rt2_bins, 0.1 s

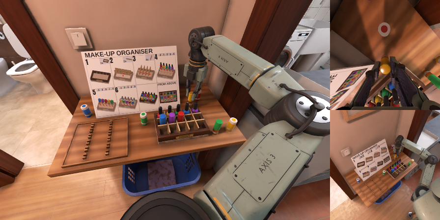R 747 -120 91, 0 0 -100, -61 -79 0, 24. Base. Camera 238 1 476, 72 1 -70, 1 -100 0

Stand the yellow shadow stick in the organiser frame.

0 125 136 142 128 128 128 225 128 128 128
